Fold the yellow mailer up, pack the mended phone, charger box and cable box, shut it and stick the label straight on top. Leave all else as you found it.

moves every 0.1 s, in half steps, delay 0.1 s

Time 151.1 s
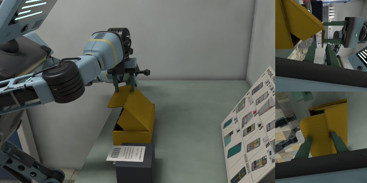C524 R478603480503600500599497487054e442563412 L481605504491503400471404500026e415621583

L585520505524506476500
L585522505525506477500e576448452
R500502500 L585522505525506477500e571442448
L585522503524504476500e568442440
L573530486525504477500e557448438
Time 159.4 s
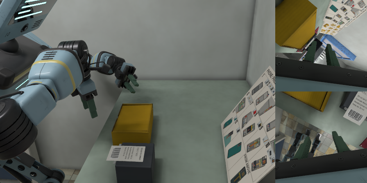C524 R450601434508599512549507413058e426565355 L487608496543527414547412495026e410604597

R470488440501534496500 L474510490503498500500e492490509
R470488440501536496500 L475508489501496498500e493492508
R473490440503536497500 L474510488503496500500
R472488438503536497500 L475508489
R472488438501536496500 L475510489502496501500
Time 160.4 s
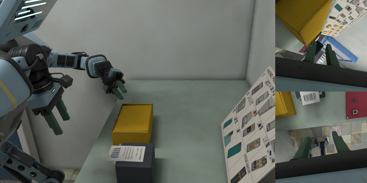C524 R437596405521597508494509401058e399564332 L475612490547530417547412495026e406604600

L500500500501500498500
B498495506
B493487515
B489479524
B486474529
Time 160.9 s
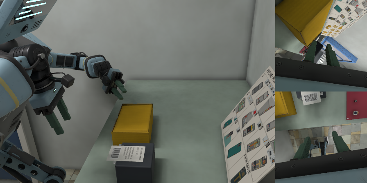C524 R438596405521597508497509400058e401564331 L474613492549530418546412495026e402604599

B485473531
B487476528
B491483520
B496491510
hold
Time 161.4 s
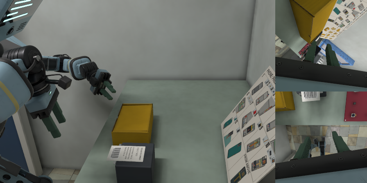C524 R436596402520597511507509401058e407564325 L463612491557530424546411500026e381604591

hold
hold
hold
hold
hold
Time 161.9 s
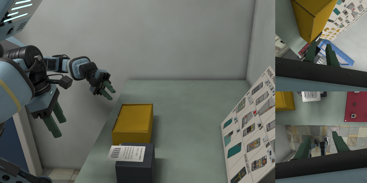C524 R436596402520597511508509401058e408564325 L463612491558530424546411500026e380604591

hold
L496494456501500498500
L494488413504498498500
L494484397504498498500
L494484400504498498500
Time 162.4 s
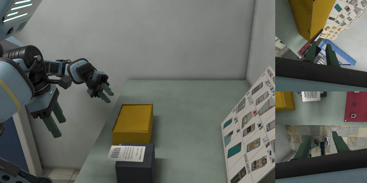C524 R436596402520597511508509401058e408564325 L462610476558531425546411499026e390614581

L493484401503496497500e569546412
L492484400503496497500
L493484398504498498500
L494484400504498498500e559520398
L493486401505498497500e554510398
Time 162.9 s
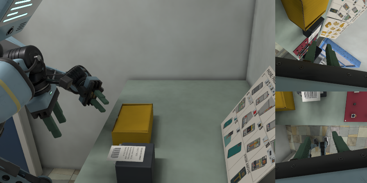C524 R436596402520597510508509401058e408564325 L461606451561532427544410497026e405623560

L493486401504498495500e545506396
L492488406503498497500e536504401
L495496414502498494500e524502412
L501516432502498489500e504514437
L505538449499498483500e485530463
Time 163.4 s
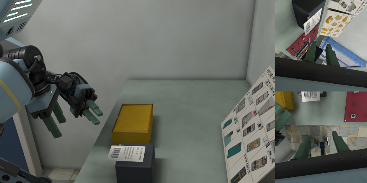C524 R436596402520597510508509401058e408564325 L460604426564531430540408495026e417625533

L510560467497500479500e466544487
L514572478497500476500e456550499
L514576483495500475500e449552501
L510570485497500476500e450548496
L505544491499500486500
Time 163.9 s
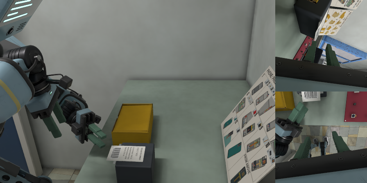C524 R436596402520597511508509401058e408564325 L463621418570516430520402498026e408636527

hold
L500500500498500499500
hold
hold
L513502488
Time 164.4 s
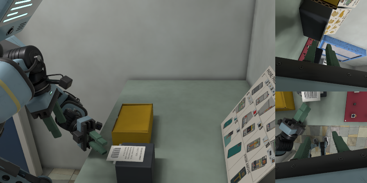C524 R436596402520597511508509401058e408564325 L463625417570512430515401498026e404640527

L527504475
L532504469
L528504471
L514502483
L504502495
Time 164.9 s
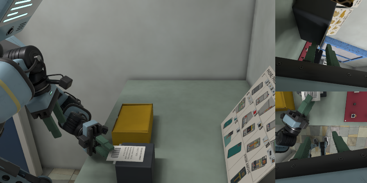C524 R436596402520597511508509401058e408564325 L470626410570512430516401498026e406638520

hold
hold
R500500500500500500496 L500500500500500500474
hold
hold
hold
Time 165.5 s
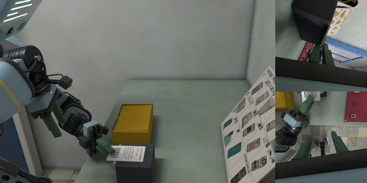C524 R436596402520597511508509401054e408564325 L470625410570511430514401499000e406638519

hold
hold
R503500497500498500500 L499506502
R515498489498490499500 L497494500500500497500e505496504
R529498482496482499500 L492478501499500492500
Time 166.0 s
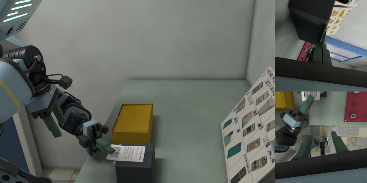C524 R436596402520597511508509401054e407565324 L470625410570511430514401499000e406638519

R533496481494478498500 L487456502498500487500
R532496478494478498500 L489446506499500486500
R535496478496478499500 L493448518499500486500e511490518
R537498479496476499500 L495458536498500490500e510490535
R537498482494474498500 L502478562498500496500e501492559
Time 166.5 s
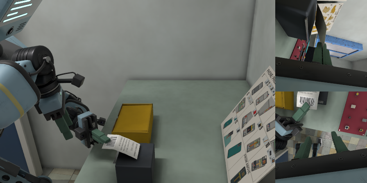C524 R445595396519598511528505404054e406566324 L468614412571502430503400499000e408637521

R539496486493474496500 L509490584500500497500e493490581
R539498494493474496500 L511496597e487488592
R538500502494472498500 L511498600e484484595
R537502509494472498500 L510500599e478480592
R535502517495474496500 L510498599e474474591
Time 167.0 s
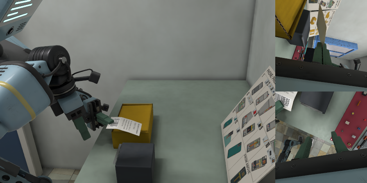C524 R456594394518598510552499415054e409567326 L469611435571500430500400500000e406634543

R533504529495476496500 L511500600500498500500e468470589
R532504536494476498500 L514502600e463468585
R537506546493470496500 L520512596e461470575
R541508557493468496500 L523520583e463476561
R544510565493466496500 L515514550
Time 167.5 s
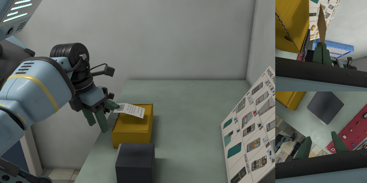C524 R467596404518598509574492434054e422566337 L474612465572500430500400499000e394624570

R546510569493464496500 L507504517
R545512571493466496500
R543514572493470496500
R542514576495472496500e539494571
R542514579495474496500e533494571
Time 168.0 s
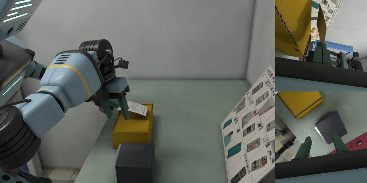C524 R479599423518598508591487461054e434566356 L475614469572500430500400500000e393624571

R543516582495474496500e534498583
R544520586494474498500e530500590
R546526585494476498500
R542530576497480497500
R524520545500490497500
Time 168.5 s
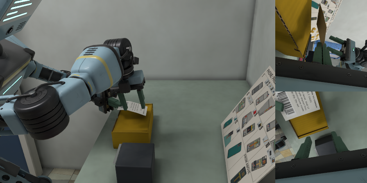C524 R490604444518598508597484483054e441566376 L475614469572500430500400500000e393623571

R508506515
hold
hold
hold
hold
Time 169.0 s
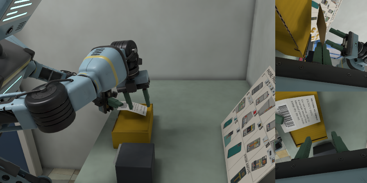C524 R493606450519598508598483487054e442567382 L475614469572500430500400500000e393623571

R503512515 L498518499500500506500
R505524534 L500536497499500510500
R507530543 L501542498501498511500
R507528543500498500500 L501538498502498510500
R506528542 L498524499502500507500
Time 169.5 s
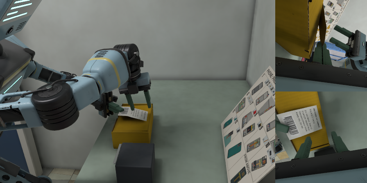C524 R494612459518598508598483488054e443570390 L475622468572506431507400499000e392625570

R506528539
R505528531
R504528522
R502530513
R502532507
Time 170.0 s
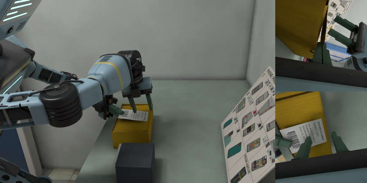C524 R495619466518598509598483488054e443573398 L475623468572507431509400499000e392625570

R502532504e502510504
R500530503
R500520503
L500498500498500499500
hold
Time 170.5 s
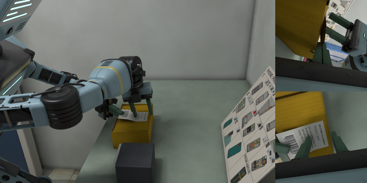C524 R495624467518598509598483488053e443575399 L475623468572508431509400498000e393625571

hold
L500494500498500499516
L499492502
L488498514
L475502526
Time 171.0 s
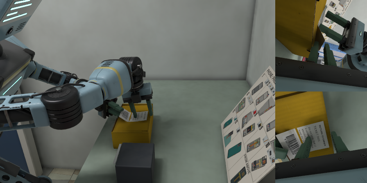C524 R495625467518598509598483488054e443576399 L474621469572506430508400499016e392625572

L467500538500500503500
R502510501 L468490543502500504500
R502498501 L468476549501500508500e474448554
R507486501 L467466556501500511500
R528484498 L463460564501500514500e462426559
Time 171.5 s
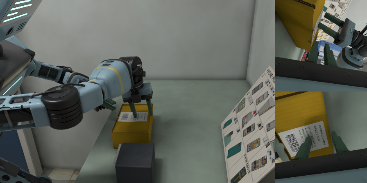C524 R496624467518598508598483488054e443576399 L465617480571510431513401499016e385618581

R548490494 L464460559501500514500e457430553
R537510497 L477474536501500508500
R514524499 L494492510
R504520498
R503510497
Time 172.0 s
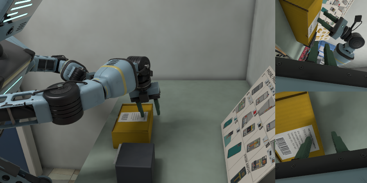C524 R503625467518598509598483488054e442575404 L459610490570516431521402498016e377604592

R503500497
R496488499
R460484503
R424490508e505494449
R416498509e502496449
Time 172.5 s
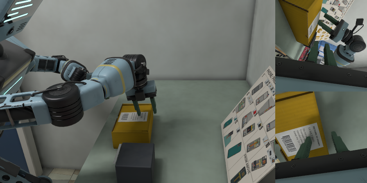C524 R497623467518598509598483488054e443575401 L459611490570516431521402498016e377604592

R425504507
R454518505
R483528504
R497522500
R500510500
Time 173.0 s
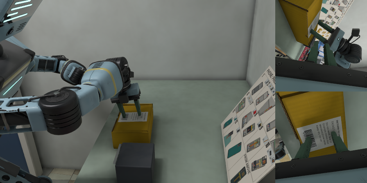C524 R484625469519598509598482488053e443576393 L459610490570516431521402498016e377604592

R500498500
R500488500
R500486500
hold
hold
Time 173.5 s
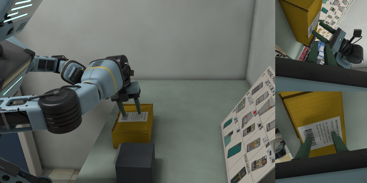C524 R484623469518598509598483488054e443575393 L459611490570516431521402498016e377604592

hold
R493466486 L500500500500500500534
R488434468
R483430446e495460445
R479446429
R479454421
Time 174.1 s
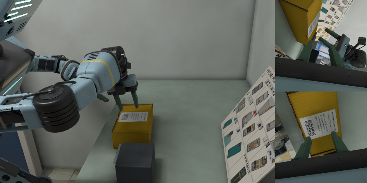C524 R482613462519598509598482488054e443570386 L459610490570516431521402498050e377604592

R479458418
R477458419
R478460425
R488476453
hold
